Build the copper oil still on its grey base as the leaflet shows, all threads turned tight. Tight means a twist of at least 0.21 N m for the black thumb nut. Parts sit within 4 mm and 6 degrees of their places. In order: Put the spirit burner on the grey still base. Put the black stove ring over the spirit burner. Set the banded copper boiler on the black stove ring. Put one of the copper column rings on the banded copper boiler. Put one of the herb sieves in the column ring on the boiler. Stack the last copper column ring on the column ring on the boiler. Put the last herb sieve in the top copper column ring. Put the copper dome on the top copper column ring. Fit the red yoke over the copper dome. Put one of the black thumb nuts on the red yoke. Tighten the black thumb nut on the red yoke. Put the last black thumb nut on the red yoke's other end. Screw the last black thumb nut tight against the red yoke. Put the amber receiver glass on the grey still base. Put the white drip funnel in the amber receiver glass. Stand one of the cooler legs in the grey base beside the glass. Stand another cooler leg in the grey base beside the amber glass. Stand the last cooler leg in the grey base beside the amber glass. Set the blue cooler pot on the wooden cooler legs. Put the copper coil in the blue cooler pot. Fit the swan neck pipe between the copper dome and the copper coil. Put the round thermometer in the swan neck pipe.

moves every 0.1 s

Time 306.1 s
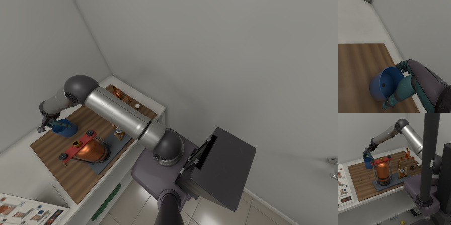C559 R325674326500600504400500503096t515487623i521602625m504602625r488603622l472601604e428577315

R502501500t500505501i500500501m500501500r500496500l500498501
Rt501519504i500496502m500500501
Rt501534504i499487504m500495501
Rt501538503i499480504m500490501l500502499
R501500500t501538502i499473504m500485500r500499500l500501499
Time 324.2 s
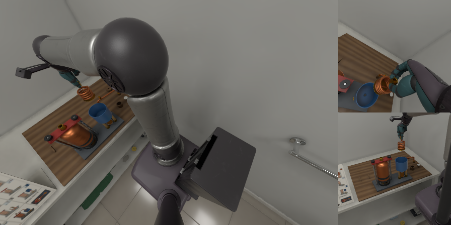C559 R392604346498600501428498570013t515532624i524559625m507561625r490543556l478542551e488528286

R508572476
R504573490
R502563497
R502541498
hold
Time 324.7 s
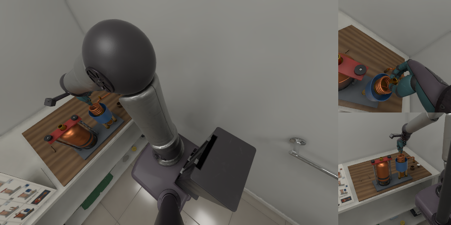C559 R394629340499600501428499570013t515532624i524559625m507561625r490543556l478542551e482529287

hold
hold
hold
hold
hold
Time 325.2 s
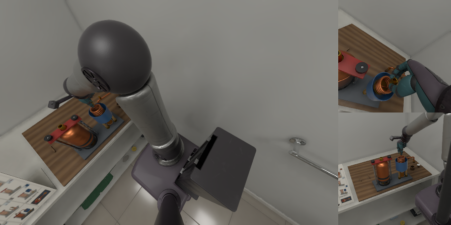C559 R394631339499600501428499570013t515532624i524559625m507561625r490543556l478542551e481529288

hold
R502499501
hold
hold
hold
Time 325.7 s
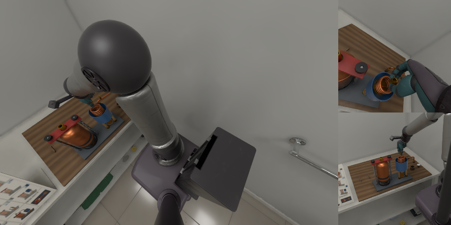C559 R394631340499600501428498570013t515532624i524559625m507561625r490543556l478542551e481529288

hold
hold
hold
hold
hold
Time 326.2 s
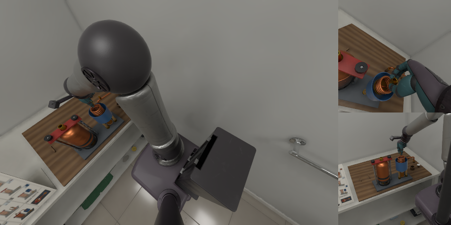C559 R394631340499600501428499570013t515532624i524559625m507561625r490543556l478542551e481529288

hold
R501499500
R501502501
R501504501
R501506500
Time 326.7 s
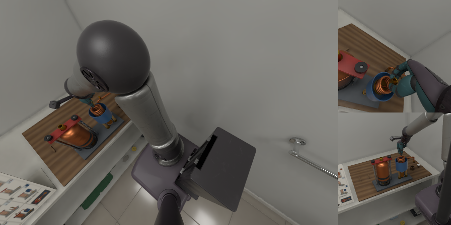C559 R394632340499600501428498570013t515532624i524559625m507561625r490543556l478542551e480530288

R501507500
R501507500
R501507501
R502507501500500499500
R502506500
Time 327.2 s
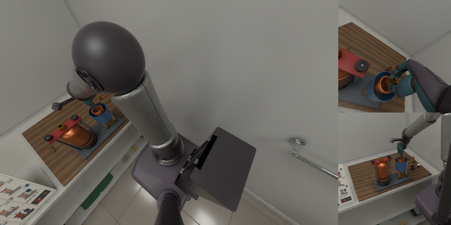C559 R394635340499600501428499569013t515532624i524559625m507561625r490543556l478542551e478530289

R502506500
R501506500
R501507500
R501507500
R501507500
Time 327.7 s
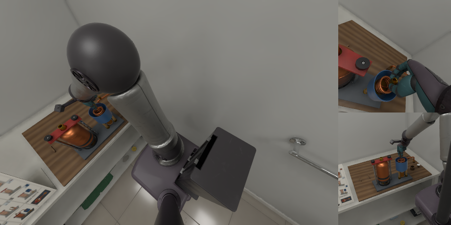C559 R394638340500600501428499569013t515532624i524559625m507561625r490543556l478542551e476531289

R502507500
R502507500i498492497
R502507500
R501506500
R501506500
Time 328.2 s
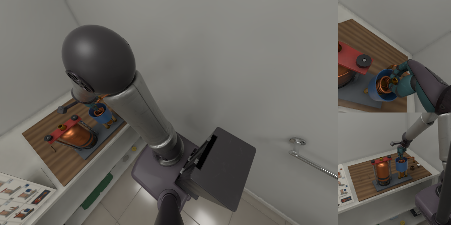C559 R394641340500600501428499569013t516533624i524559625m507561625r490543556l478542551e474531289

R501504500
hold
R501499500
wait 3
R502499500
hold
R502500500t502517494i499493498m499491496
Rt501506498i500497499m500496498
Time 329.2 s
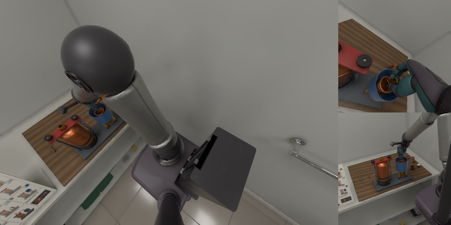C559 R394641340500600501428499569013t516533624i524559625m506561625r490543556l478542551e473531289

R502499500t500499500i500501500m500501500
Rt500497500i499503500m500503500
Rt500496500i500505500m500505500
Rt499491500i500511500m500510500r500500503l500500502
Ri500509500m500507500r500500504l501498505
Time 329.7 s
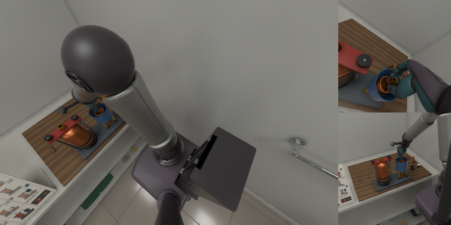C559 R394641340500600501428499569025t516527624i524566625m506568625r490543557l478542552e473531289

Rt499496500i500505500r500499504l501497504
Rt500499500r500496505l501498504
Rr500497504l500500503
Rr500498503l500500503
R501499500r500500502
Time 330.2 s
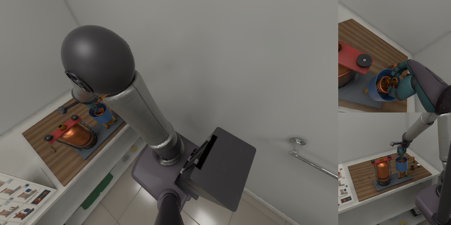C559 R394641340500600501428499569034t515522624i524571625m506571625r490539564l478539558e473531289

R501497500
R501482502r500501501l501500501
R500465505500499501500r500501501
R497464522500498501500
R493477540500496500500
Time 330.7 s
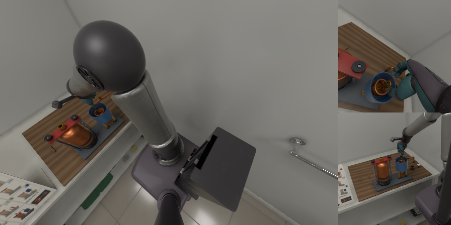C559 R393633343499600501427499569034t515522624i524571625m506571625r490540566l479539560e478530290

R488502556500495500500
R486524564499495500500
R486538566499495500500
R487544566500495501500
R487545566500495501500
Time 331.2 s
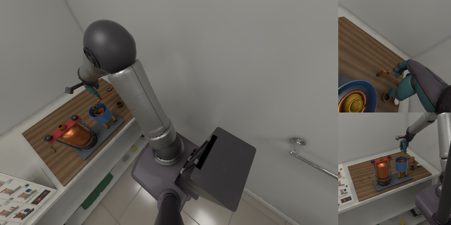C559 R387643367500600500423500563034t515522624i524571625m506571625r490540566l479539560e470537309

R487546566500495501500
R487546564500496501500
R488546560500496501500
R491544545
R495541528501498500500
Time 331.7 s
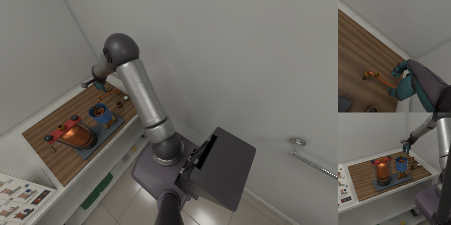C559 R382661389500600500419500559034t515522624i524571625m506571625r490540566l479539560e465554333

R498530512
R500517504501499500500
R500506501
hold
hold
hold
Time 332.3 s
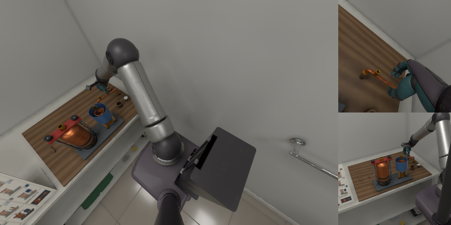C559 R382667392500600500419500558034t515522624i524571625m506571625r490540566l479539560e463560337

hold
hold
R501500499
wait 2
R500514498t500505500i500496500m500496500
R500526498
R500528498i500496500m500496500
R500518499t500504500i500496500m500496500
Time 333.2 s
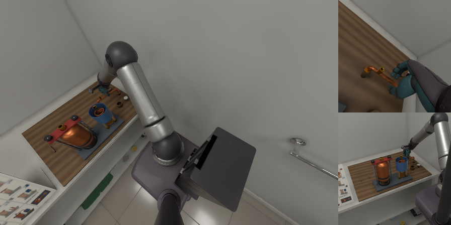C559 R382674391500600500419500558025t515527624i524567625m506567625r490540566l479539560e461563339

Ri500496500m500496500
R501500499t500504500i500495500m500496500
Rt500504500i500495500m500496500
Rt500504500i500495500m500496500
Rt500504500i500495500m500496500
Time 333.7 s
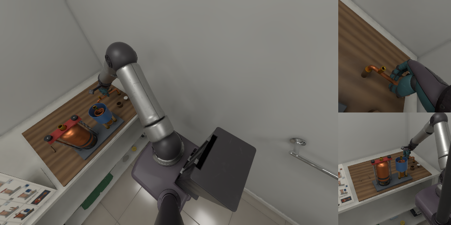C559 R382674391500600500419500558012t515533624i524559625m506560625r490540566l479539560e460564339

Rt500504500i500495500m500496500
Rt500504500i499500500m500495500
Rt500501500i499498500m501500500
Rt501509497i499494498m500497498r500500499l500500499
Rt501517494i498490497m499493496r500500497l500500497
Rt502523491i498488495m499490495
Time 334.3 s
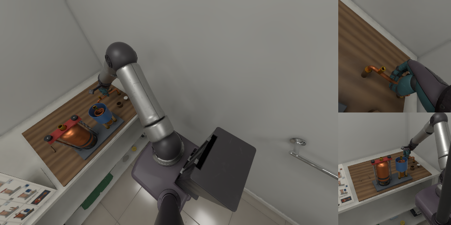C559 R382674391500600500419500558008t515535624i524557626m506558625r490540565l479539558e460564339

Rm499490495r500500497l501500497
Ri498487495m499489495r500500497
Rl501501498
Rr500500497l500500498
hold
Rm500490496r500501497l500500498
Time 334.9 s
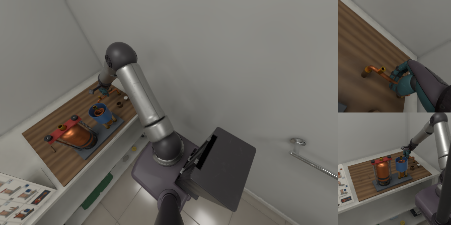C559 R382674391500600500419500558006t515535624i525556625m506557625r490540559l479540554e460564339

hold
hold
R501488500r500501499l500501499
R501476499
R501458496
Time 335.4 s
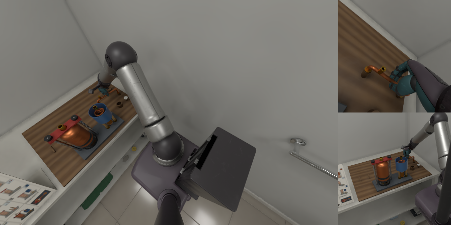C559 R382672391500600500419500558007t515535624i525556626m507557625r490541557l478541552e461562338

R501443490r499501499l500501499
R501434478
R500431464
R500436448
R500443437
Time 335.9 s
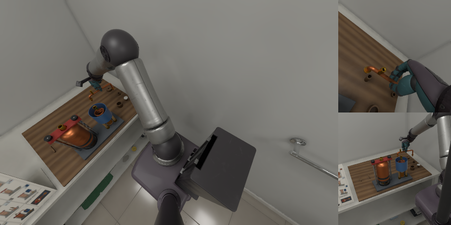C559 R382649382499600501419499558006t515535624i525556625m507557625r490542556l478542551e466548326

R501449430
R501452427t503523491i497489496m498490495r500501499
R502454426
R502454425
R501454425
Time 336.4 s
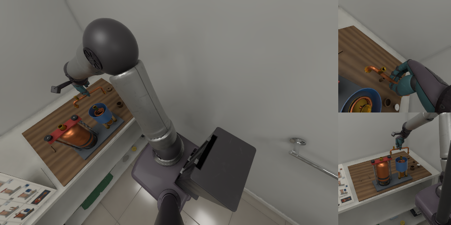C559 R382630355500600501419499558007t515535624i525556626m505557625r490543556l478542551e473534303

R501454425
R501455427
R502460431
R502479446
R502500464499500499500
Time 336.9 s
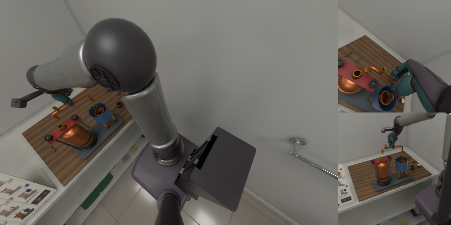C559 R381614327499600501419499558007t515535624i525556626m505557625r490543556l478542551e484529288

R501510482
hold
hold
hold
hold
R502499500
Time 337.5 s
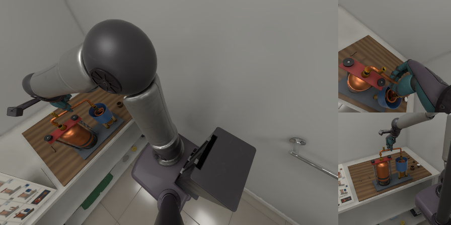C559 R381617323501600500419501558007t515535624i525556626m505557625r490543556l478542551e483529287

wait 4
Ri497488495m500490495
hold
R501500500501501500500
R501501501502501500500
R501503501
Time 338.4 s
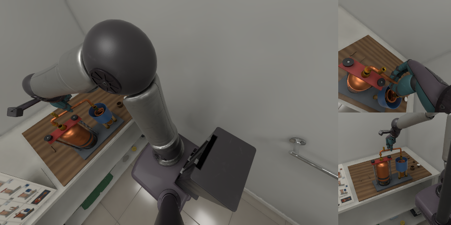C559 R381618323501600501419500559006t515535624i524556626m506557625r490543556l478542551e483529287

R501505501502500500500
R501507500
R501507500
R502507500
R502507500
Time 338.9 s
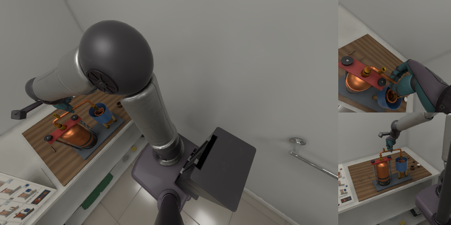C559 R381620323501600502419499559006t515535624i524556626m506557625r490543556l478542551e482529287

R502507500
R501507500
R501507500
R501507500
hold
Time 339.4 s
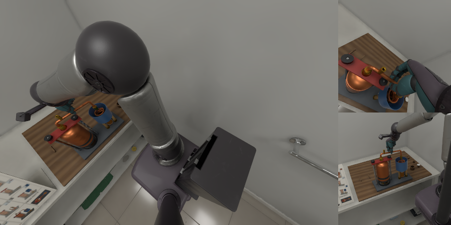C559 R381623323501600502419499559006t515535624i524556625m506557625r490543556l478542551e480530288

R502499500
hold
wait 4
Rt503520493i497489496m500491496
Rt501509497i499495498m500496498
Rt500499500i500501500m500501500
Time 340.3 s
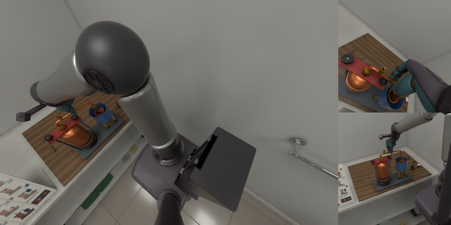C559 R381623323501600502419499559007t515535624i524556626m506557625r490543556l478542551e480530288

Rt500497500i500502500m500503500
Rt500496500i500504500m500504500
Rt500488500i500513500m500513500r500499502l500499501
Rt500481500i500521500m500520500r500498506l500500503
Rt500485500m500516500r500499505l500499504
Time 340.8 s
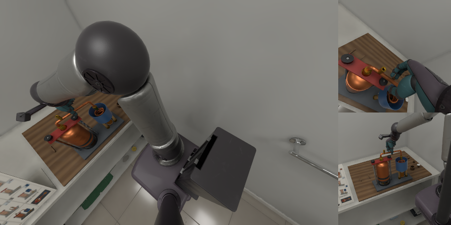C559 R381623323501600502419499559034t515522625i524571626m506572625r490542558l478541552e480530287

Rr500499503l501498506
Rr500500502
Rr500500502
Rr500500502l500500502
Rr500500502
Rr500500502
R502498501r500500502
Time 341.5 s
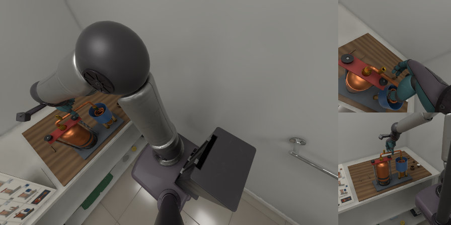C559 R381623323501600502419499559051t515514624i524580626m506580625r490541564l478539559e480530287

R505488507500501500500l501500500
R509475516r500499501
R517473535500502500500
R526482555499502500500
R533499570499503500500
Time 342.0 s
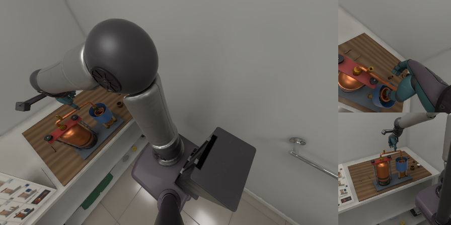C559 R385617331501600502420500560051t515514625i524580626m506580625r490540566l479539559e484529288

R535512578499503501500
R535526577500504501500
R534538574500504501500
R531550567
R529558562500503500500
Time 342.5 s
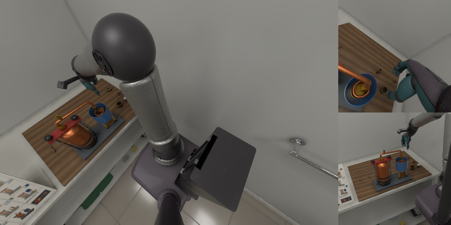C559 R397627360500600501423500564051t515514625i524580626m506580625r490540566l479539559e481531298

R527565556500504500500
R525569553500504501500
R523572549500504501500
R523574548500504501500
R522574546
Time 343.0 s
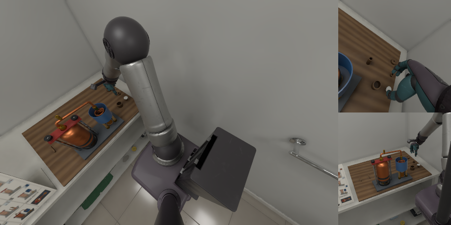C559 R406653381500600500426500567051t515514625i524580626m506580625r490540566l479539559e475541320

R522573544500503501500
R517567535500503501500
R512559523
R506542511
R503524504
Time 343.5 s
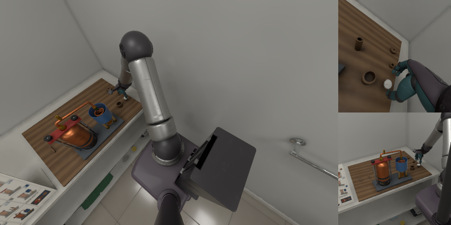C559 R412679393500600500428500570051t515514625i524580626m506580625r490540566l479539559e474557340

hold
hold
hold
hold
R501512499t500509500i500491500m500492500
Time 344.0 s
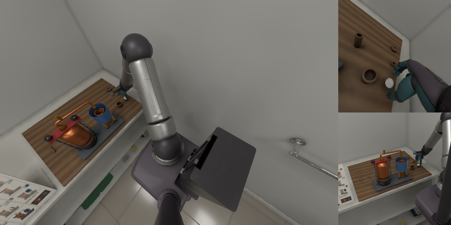C559 R413681394499600500428500570051t515514625i524579626m506580625r490540566l479539559e473559342

R501522500t500512500i500488500m500488500
R501524500500500499500t500512500i500487500m500488500
R501516500t500511500i499494500m500489500
Rt500499500i499496500m501500500
R501502499t501508498i499495499m500498499r500500499
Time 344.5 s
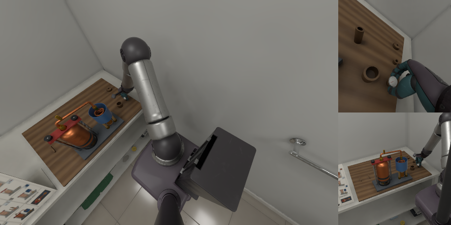C559 R413688394500600500428500570029t515524625i524567626m506568626r490540566l479539559e471563344

Rt502517495i499491497m500494497r500500497l500500497
R501499499t502524492i499488496m499490496
Rt502522493r500500497
Rt502523493i498487496m500489496r500500497l501501498
Rt503522493i497486496l501501498
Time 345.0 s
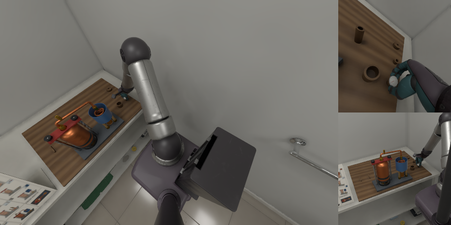C559 R413688394500600500428500570025t514526624i525566625m506567625r490540561l479540556e471563344

Rr500500497l501501498
R500497499l500500498
R500488499r500501497l500500498
R500475499
R500456497r500501498l500501498
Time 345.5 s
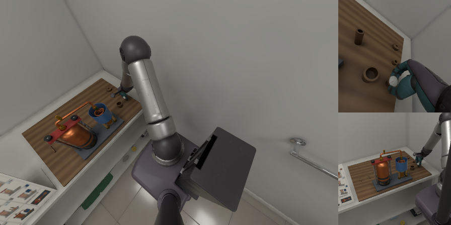C559 R413684394500600500428500570025t515526624i524566626m506567625r490541558l479540553e472561343

R498439493
R494427483
R488422472r500501499l500501499
R483423460
R478427451
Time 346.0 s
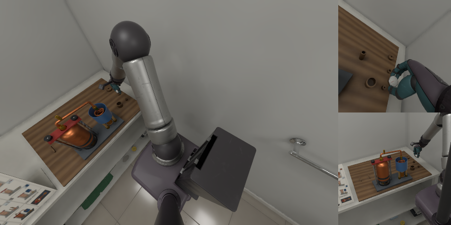C559 R409657385500600500428500570025t515526624i524566626m506567625r490542556l478542551e475544326

R475431444r499502500
R473434441
R473437438500500501500
R472438437
R472441435
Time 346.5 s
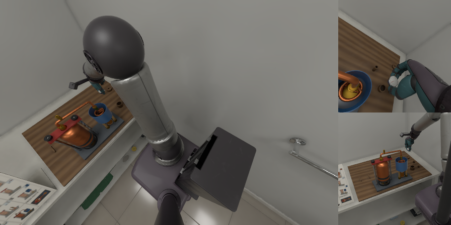C559 R398632363499600501428499570025t515526624i524566626m506567625r490543556l478542551e476532299

R471444434
R469448432
R468451430
R467455427
R467458425
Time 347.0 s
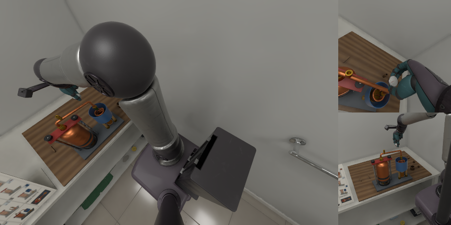C559 R385612336499600501428499570025t515526624i524566626m506567625r490543556l478542551e483529285

R467461425
R469467428
R476485444500499500500
R484504462
R493512480
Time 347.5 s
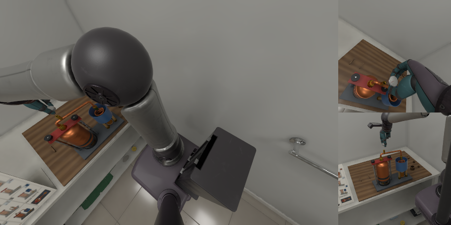C559 R375605313500600501428499569025t515526624i524566626m506567625r490543556l478542551e482529282

R497509491
hold
hold
hold
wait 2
R502499502
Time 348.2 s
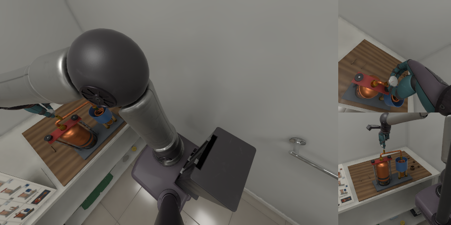C559 R374607311499600501428499569025t515526624i524566626m506567625r490543556l478542551e481529282

R503499502
hold
hold
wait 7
R501500501
R501502501500500501500
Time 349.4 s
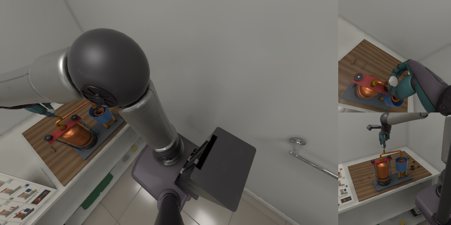C559 R374607312499600501428499569025t515526624i524566626m506567625r490543556l478542551e481529282

R500505501
R501506501
R501507500
R501507500
R501507500
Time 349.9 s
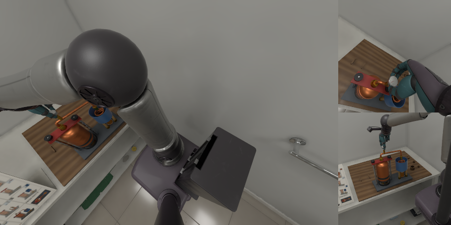C559 R374609312499600501428499569025t515526624i524566626m506567625r490543556l478542551e480529282

R502507500
R502507500
R502507500
R502507500
R502507500
